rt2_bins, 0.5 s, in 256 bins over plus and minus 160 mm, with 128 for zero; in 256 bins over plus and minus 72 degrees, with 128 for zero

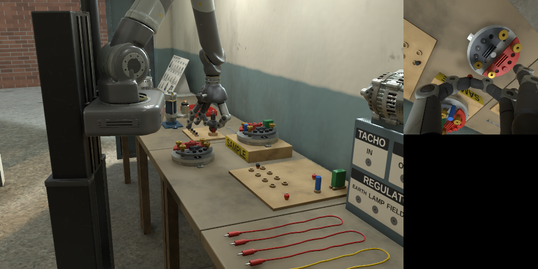R 335 351 940, 1 0 -100, -78 63 -1, 0, tips 0 -12 158, 30 100 174, 0 7 160, -30 106 171. Base. Camera 256 -1108 1353, 2 96 -29, 100 -3 -1

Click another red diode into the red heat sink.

0 50 174 109 128 128 158 255 128 128 128 128 129 127 128 128 128 128 129 128 128 128 128
